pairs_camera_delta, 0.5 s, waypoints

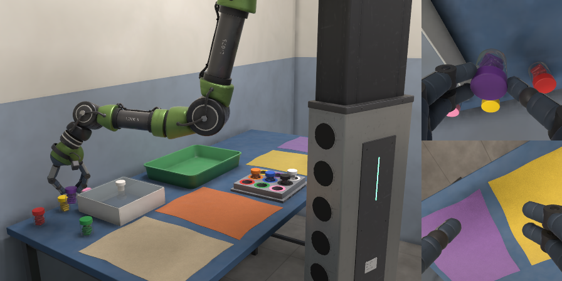R 550 -130 1692, 3 97 25, -85 15 -50, 60, tips 0 -39 145, 12 38 146, -12 38 146. L -419 142 1225, -7 90 43, -87 15 -46, 28, tips 0 22 145, 12 -23 146, -12 -24 147. Base. Camera 555, -3 -97 -26

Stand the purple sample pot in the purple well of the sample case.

R: position x=+0 y=+0 z=+0 grip=+1 thumb thumb_x=+0 thumb_y=+0 thumb_z=-1 index index_x=+0 index_y=+0 index_z=+0 middle middle_x=+0 middle_y=+0 middle_z=+0 | L: position x=+69 y=-50 z=+30 rotation rx=+0.0 ry=+3.9 rz=+1.2 grip=-15 thumb thumb_x=+0 thumb_y=-10 thumb_z=-3 index index_x=+0 index_y=+8 index_z=-2 middle middle_x=+0 middle_y=+10 middle_z=-3 | base forward=+0 left=+0 turn_left=+0.0
